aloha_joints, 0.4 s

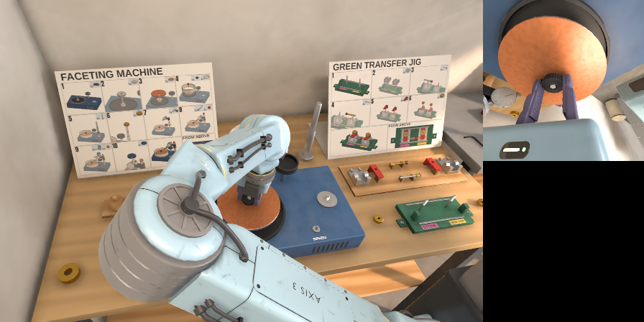R joints 17 58 -82 121 43 81 149, 205 -392 119, 1 0 -100, -83 55 -1, 30. Torso joints 477. Base. Camera 344 29 690, -16 -69 -71, -98 19 4
[0.305, 1.009, -1.426, 2.118, 0.743, 1.408, 2.599, 0.42, 0.477, 0.000, 0.000, 0.000]

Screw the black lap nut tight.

[0.286, 1.061, -1.461, 2.118, 0.749, 1.468, 2.760, 0.31, 0.477, 0.000, 0.000, 0.000]
